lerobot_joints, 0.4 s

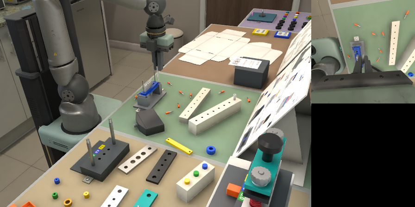R joints -17 -10 7 118 1 72 117, 336 141 134, 0 0 -100, 100 -5 0, 7. Torso joints 352. Camera 824 -751 623, -42 73 -54, 88 46 -6
{"j1.pos": -17.5, "j2.pos": -9.8, "j3.pos": 6.9, "j4.pos": 117.9, "j5.pos": 1.3, "j6.pos": 71.6, "j7.pos": 116.6, "grip.pos": 6, "t1.pos": 352.4}

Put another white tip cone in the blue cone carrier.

{"j1.pos": -18.2, "j2.pos": -12.7, "j3.pos": 7.8, "j4.pos": 123.4, "j5.pos": 1.7, "j6.pos": 69.1, "j7.pos": 115.8, "grip.pos": 4, "t1.pos": 352.4}
